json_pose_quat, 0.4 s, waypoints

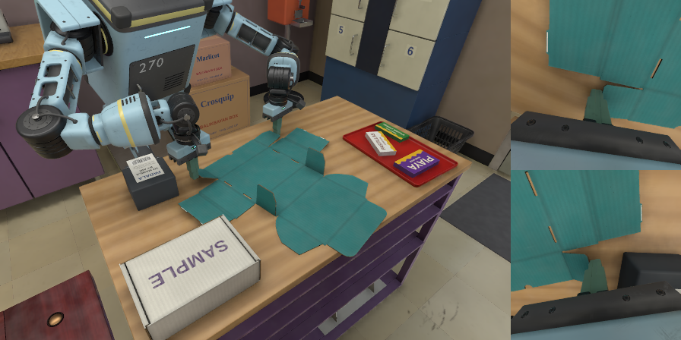R 471 -189 48, 1 0 -100, 0 -100 0, 0. L 471 193 15, 0 0 -100, 0 -100 0, 0. Base. Camera 1073 -582 624, -53 57 -63, 74 67 0
{"right": {"position": [0.471, -0.189, 0.048], "rotation": [0.001, 1.000, -0.001, 0.005], "gripper": 0.000}, "left": {"position": [0.471, 0.193, 0.015], "rotation": [0.000, 1.000, -0.001, 0.001], "gripper": 0.000}, "base": [0.000, 0.000, 0.000]}

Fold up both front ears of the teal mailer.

{"right": {"position": [0.473, -0.132, 0.068], "rotation": [-0.002, 1.000, 0.000, 0.005]}, "left": {"position": [0.471, 0.192, 0.014], "rotation": [0.002, 1.000, -0.001, 0.007]}, "base": [-0.001, 0.000, 0.000]}
